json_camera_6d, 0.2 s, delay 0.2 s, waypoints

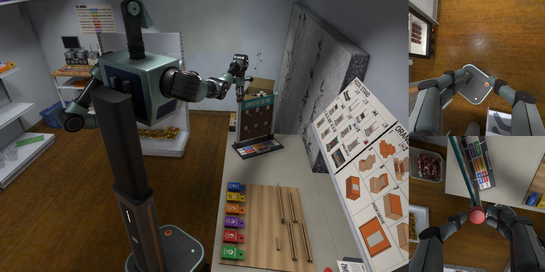R 212 -232 1619, 3 84 54, 12 54 -84, 33, tips 0 -26 145, 12 25 147, -12 24 146. L -480 88 1551, -29 88 37, 11 -35 93, 39, tips 0 29 146, 12 -28 146, -12 -28 147. Base. Camera 1878, -3 -84 -55
{"right": {"position": [0.212, -0.232, 1.619], "rotation": [0.993, -0.091, 0.079, 0.116, 0.537, -0.836], "gripper": 0.033, "thumb": [0.000, -0.026, 0.145], "index": [0.012, 0.025, 0.147], "middle": [-0.012, 0.024, 0.146]}, "left": {"position": [-0.480, 0.088, 1.551], "rotation": [-0.951, -0.309, -0.007, 0.107, -0.350, 0.931], "gripper": 0.039, "thumb": [0.000, 0.029, 0.146], "index": [0.012, -0.028, 0.146], "middle": [-0.012, -0.028, 0.147]}, "base": [0.000, 0.000, 0.000]}

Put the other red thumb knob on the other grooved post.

{"right": {"position": [0.212, -0.239, 1.615], "rotation": [0.993, -0.091, 0.079, 0.116, 0.537, -0.836], "gripper": 0.035, "thumb": [0.000, -0.027, 0.145], "index": [0.012, 0.026, 0.146], "middle": [-0.012, 0.025, 0.146]}, "left": {"position": [-0.480, 0.088, 1.551], "rotation": [-0.951, -0.308, -0.007, 0.107, -0.352, 0.930], "gripper": 0.040, "thumb": [0.000, 0.029, 0.146], "index": [0.012, -0.028, 0.146], "middle": [-0.012, -0.028, 0.147]}, "base": [0.000, 0.000, 0.000]}
